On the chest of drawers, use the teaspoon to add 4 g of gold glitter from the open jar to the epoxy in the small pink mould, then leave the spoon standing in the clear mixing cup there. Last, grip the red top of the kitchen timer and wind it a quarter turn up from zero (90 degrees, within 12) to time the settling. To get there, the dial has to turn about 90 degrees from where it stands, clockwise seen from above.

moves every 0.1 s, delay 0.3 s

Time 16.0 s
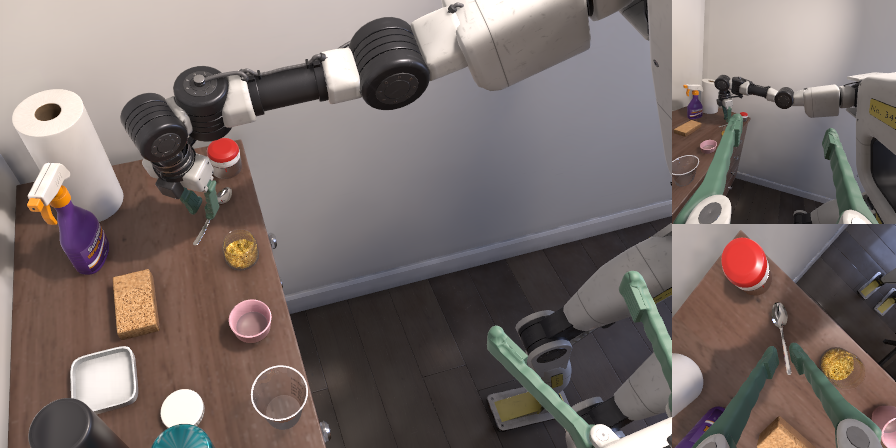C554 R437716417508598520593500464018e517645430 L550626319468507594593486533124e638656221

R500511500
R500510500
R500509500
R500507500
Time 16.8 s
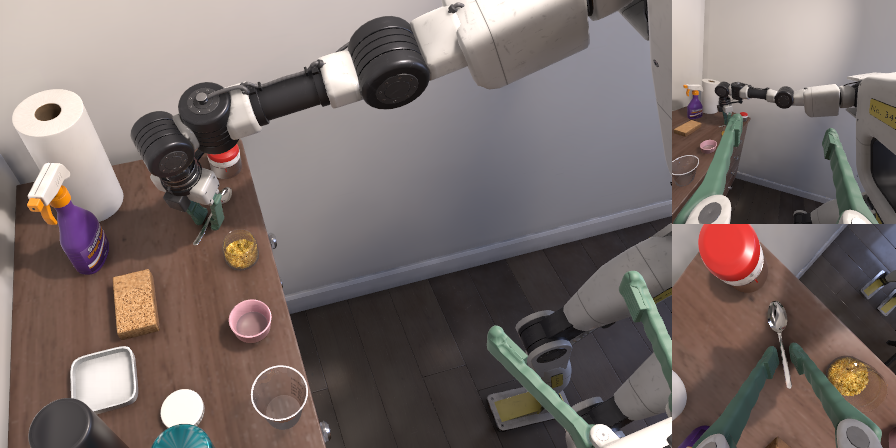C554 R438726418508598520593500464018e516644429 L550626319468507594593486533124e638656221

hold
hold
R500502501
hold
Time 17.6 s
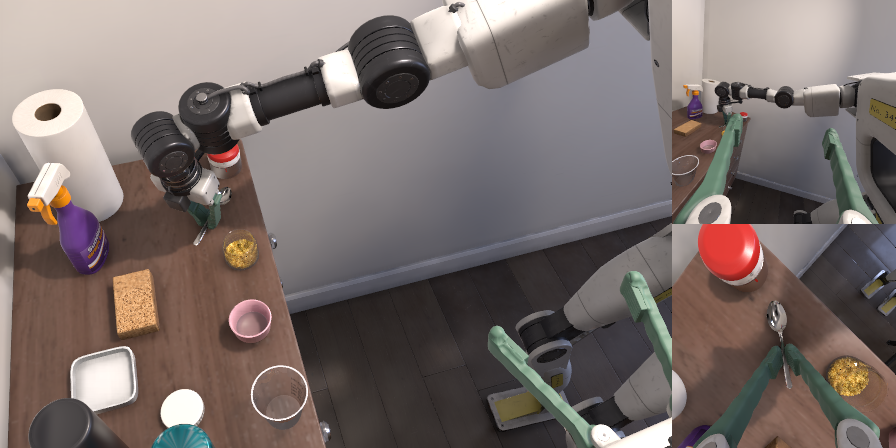C554 R438726418507598519593500464005e516644429 L550626319468507594593486533124e638656221

R502492500
R510492499
R516492500
R515494501
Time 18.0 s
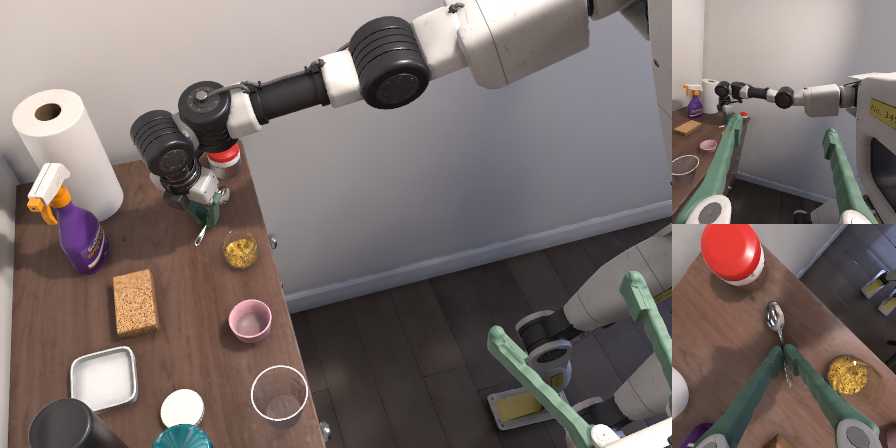C554 R438724418507598519593500464000e516645429 L550626319468507594593486533124e638656221

R510497500
R505499500
hold
hold
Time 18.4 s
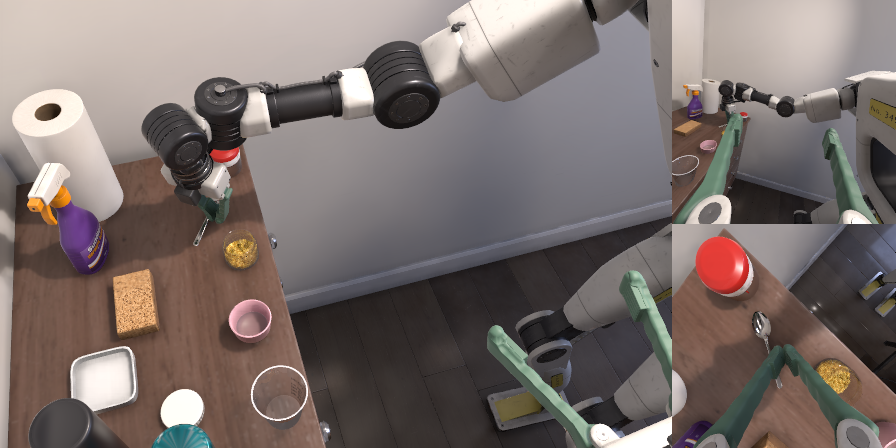C554 R444722418507598519593501464000e522657431 L550626319468507594593486533124e638656221

R500498500500500500500 L500498500
R499491499500500501500e501492500 L501492500e502490498
R498482499e500480500 L501484500500500501500e504478497
R498473499e500471500 L501477500e503471497
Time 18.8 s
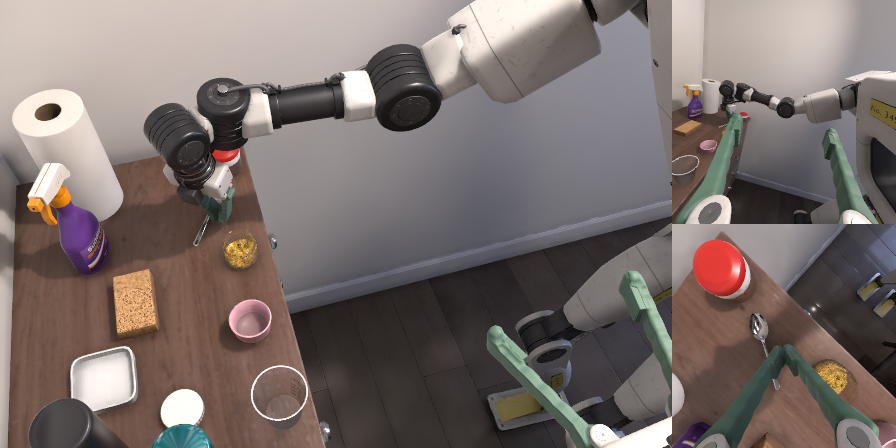C554 R444722418507598520593500464000e523658431 L550626319468507594593486533124e638656221

R499471500500500500500e501470501 L501473500e501470498
R499475500e501468501 L500474500e502471499
R500480500e500466501 L500479500e503474500
R500483500e500465501 L500484500e504476501
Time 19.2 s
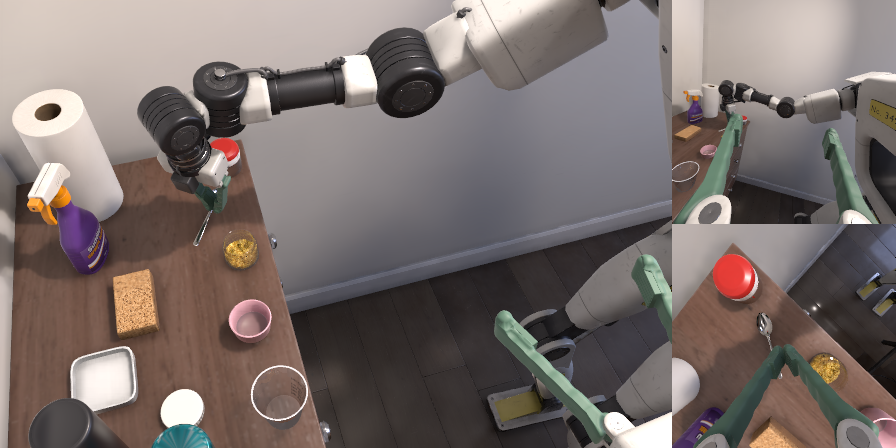C554 R443712418506598519593501464000e523651431 L550618319468506594594487533124e639648220

R501484500e500463501 L499485500e504476501
R502490501e500458499 L499488500e506477502
R503500501500500499500e499462496 L499496499500500499500e506483502
R502505501e499482497 L499503500e504493501
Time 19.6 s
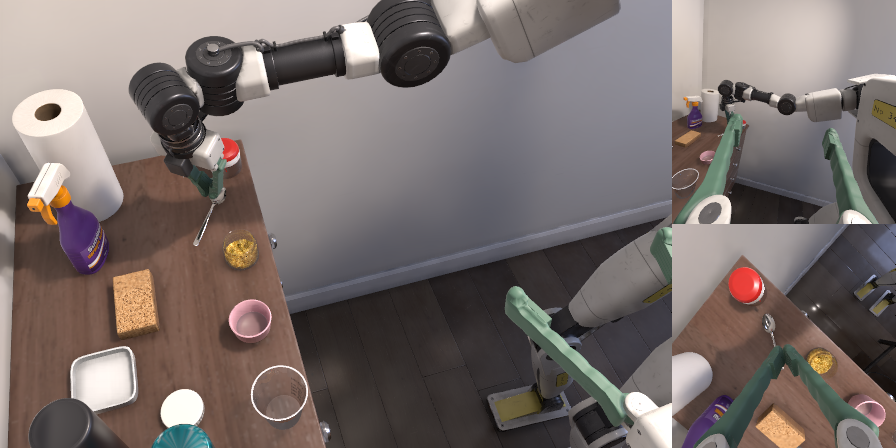C554 R443703418506598520593501463000e523636431 L550608319468506594594486533124e640636220

R501504500 L499503500e501500500
hold
hold
R496498498496498502518
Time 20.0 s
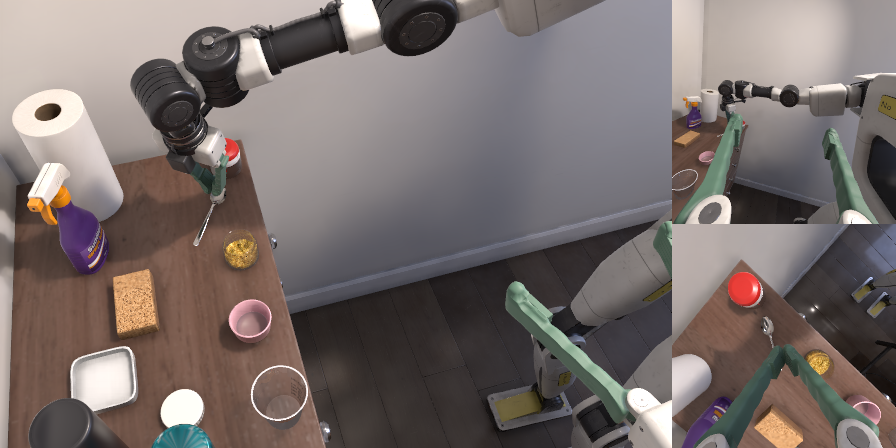C554 R445703418508598520593500464000e522621430 L550608319468507595593485533124e642629220

R491497495491496503500
R485495493486494504500
R482494491483493505500
R485495492485494505500
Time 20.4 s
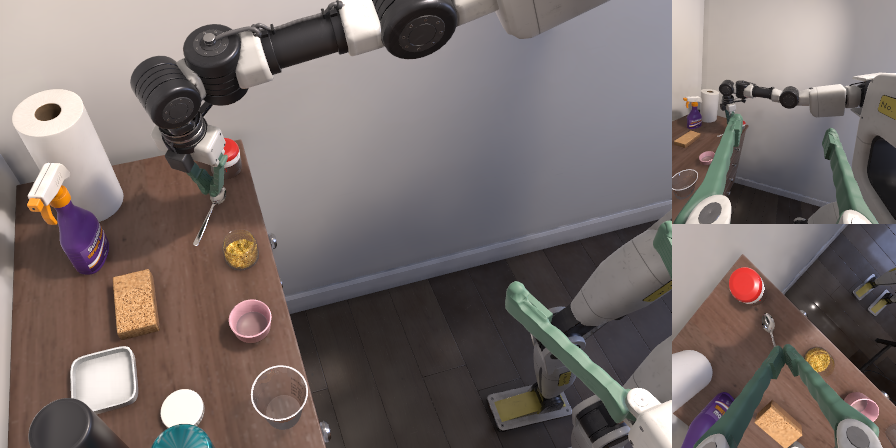C554 R443702417505599516594500466000e523623431 L550607319468507595593485533124e642629220

R490497495490496504500
R495498497495498502500
hold
hold
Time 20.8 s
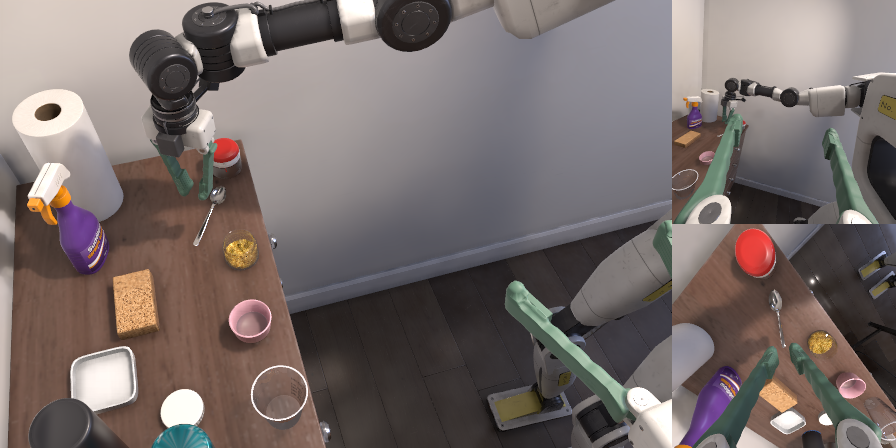C554 R437700414498600494597500474018e522623436 L550607319468507594593486533124e642629220

hold
R501505500e498503501 L500504500
R502516501500500499500e497516502 L499513500500500499500e501509497
R502525501e497532501 L499521499e500516495
R500523500500500499500e498539500 L499521499e500520495
